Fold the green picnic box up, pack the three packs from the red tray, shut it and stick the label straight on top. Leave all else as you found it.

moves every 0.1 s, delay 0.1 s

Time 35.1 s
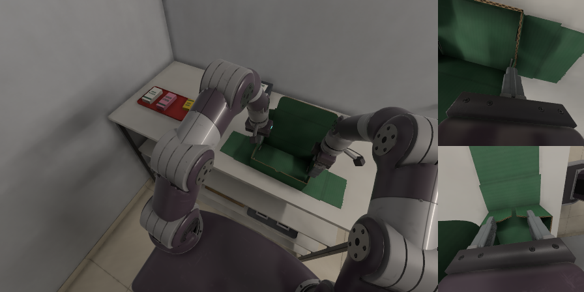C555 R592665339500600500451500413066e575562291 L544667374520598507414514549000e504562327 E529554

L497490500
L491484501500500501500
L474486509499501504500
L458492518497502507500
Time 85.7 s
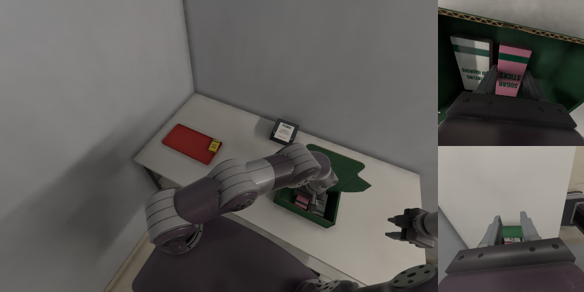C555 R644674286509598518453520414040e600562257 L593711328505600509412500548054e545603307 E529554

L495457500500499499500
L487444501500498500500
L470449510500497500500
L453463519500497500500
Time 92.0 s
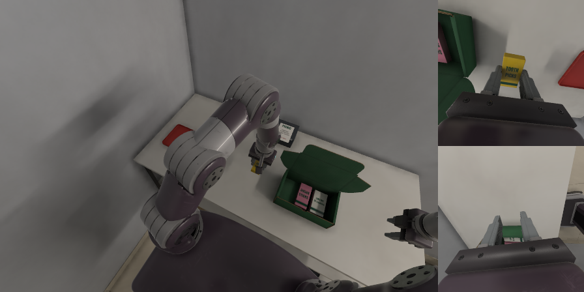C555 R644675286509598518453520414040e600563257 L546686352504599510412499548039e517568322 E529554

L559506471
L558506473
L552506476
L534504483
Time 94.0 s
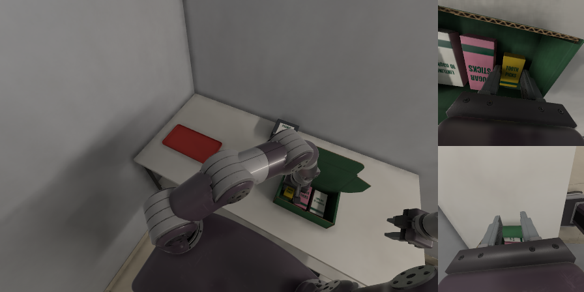C555 R644675286509598518453520414040e600563257 L581711336505599509412500548044e540597313 E529554

L499498499
hold
hold
L498499500
hold
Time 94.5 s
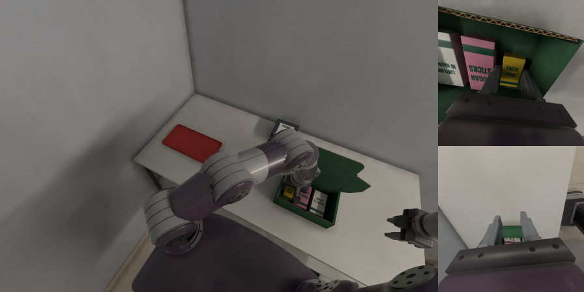C555 R644675286509598518453520414040e600563257 L581711336505599509412500548044e540597313 E529554

L499494500
L499485500
L498470498501508501500
L496455496501521502500
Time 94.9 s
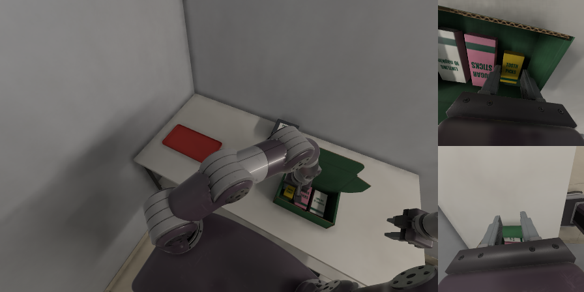C555 R644675286509598518453520414040e600563257 L580707336505599509413500549044e539594312 E529554

L491448495501531503500
L482448494502535503500
L470455493502536503500
L458465492502535504500
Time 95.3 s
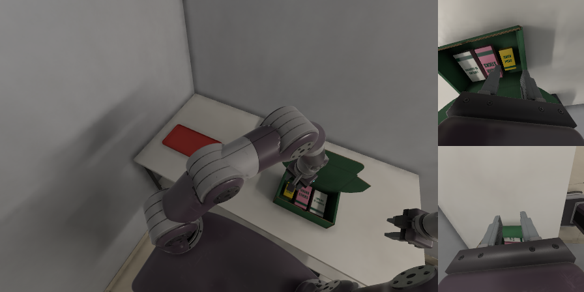C555 R644675286509598518453520414040e600563257 L575685334506599509444496583044e533576309 E529554

L462478493501527504500
L480491497500512502500
hold
hold
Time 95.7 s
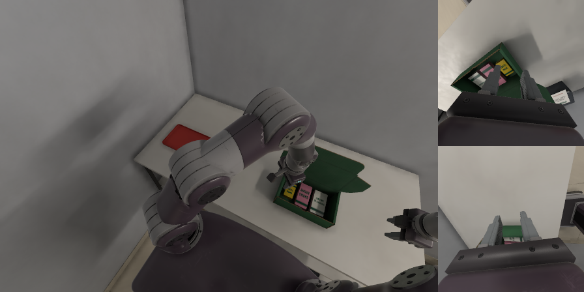C555 R644675286509598518453520414040e601563257 L564678332506599509472493596044e524564307 E529554

hold
B499496500
B496486500
B491472499
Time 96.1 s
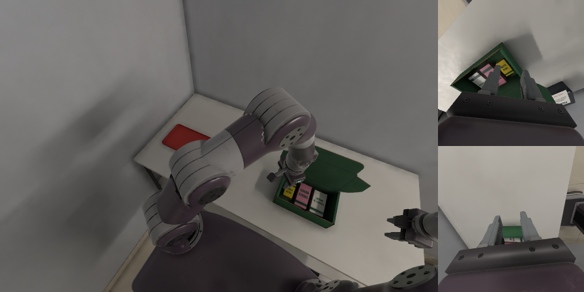C555 R644675286509598518454520414040e600563256 L564678331505599509472493596044e524564307 E529554

B487459498
B485451498
B484447498
B484449498
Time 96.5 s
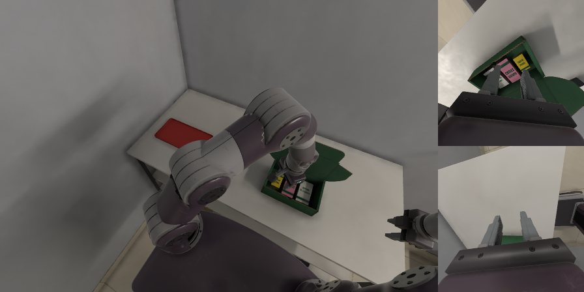C555 R644675286509598518453520414040e598564259 L564678331505599509472493596044e522564309 E529554

B486456499
B490466499
B494479499
hold
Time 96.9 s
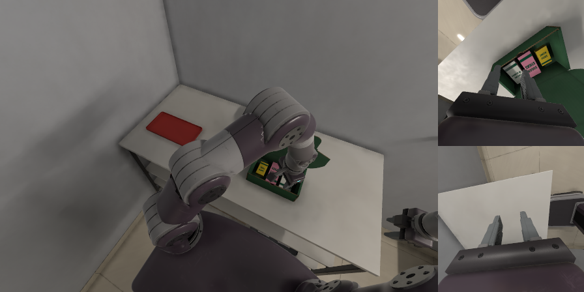C554 R643675287509598518453521414040e598563259 L563678333505599509472493596044e522564310 E529554

hold
hold
L499499499
hold
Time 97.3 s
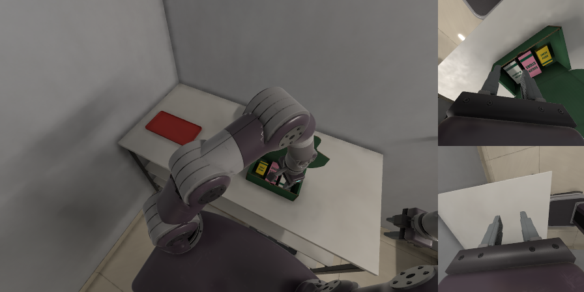C555 R644674286509598518454520414040e601563256 L564678331505599508471493596044e525564307 E529554

hold
hold
hold
hold
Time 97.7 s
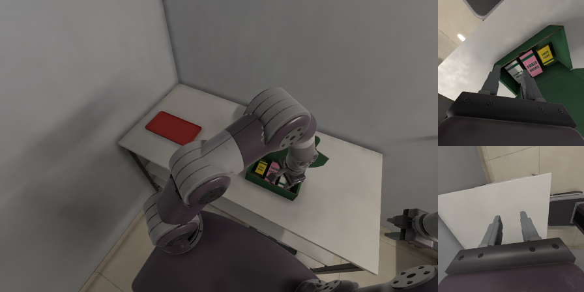C555 R644675286509598518453520414040e600564257 L564678332505599509472493596044e524564308 E529554

hold
R483490519501500501500 L483488520502510499500
R467482540502499503500 L468477541504521498496
R459477550502499503500 L459472551504525497500
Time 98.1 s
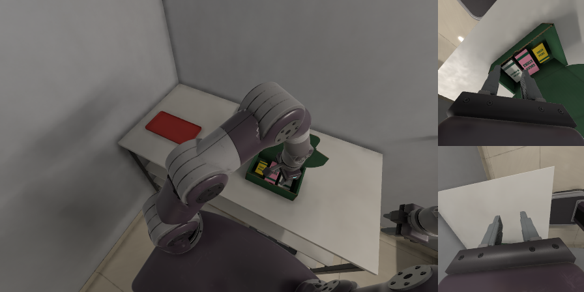C554 R639672292508598519453521414040e597562259 L559675338507599510482491598044e520562309 E529554

R459477549502499503500 L459473551504525497500
R460478548502499504500 L461472550505525497500
R461478548503499504500 L463472550506525498500
R462478547503499504500 L467474551506526498500
